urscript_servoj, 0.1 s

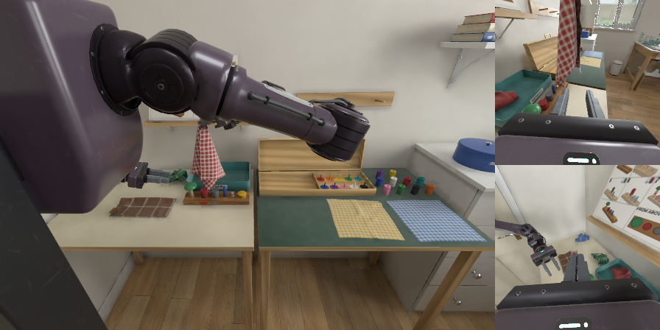R joints 12 67 -17 111 -42 26 52, 503 -169 1228, 36 87 -34, 92 -38 0, 2. L joints 10 35 -39 92 -41 16 16, 438 -11 1034, 22 -94 -26, -98 -22 -2, 32. Torso joints 944. Base. Camera -288 -349 1482, 88 3 -48, 3 -100 -2
servoj([0.2175, 1.1752, -0.3049, 1.9333, -0.7264, 0.4453, 0.9063]) # right
rq_move(251) # right
servoj([0.1791, 0.6114, -0.6778, 1.6025, -0.7105, 0.2762, 0.2820]) # left
rq_move(181) # left
set_torso([0.944])
set_base([0.000, 0.000, 0.0000])

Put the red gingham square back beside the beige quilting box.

servoj([0.2176, 1.1752, -0.3050, 1.9328, -0.7266, 0.4465, 0.9057]) # right
rq_move(252) # right
servoj([0.1989, 0.5327, -0.7065, 1.5674, -0.6861, 0.2441, 0.2781]) # left
rq_move(188) # left
set_base([0.000, 0.000, -0.0001])
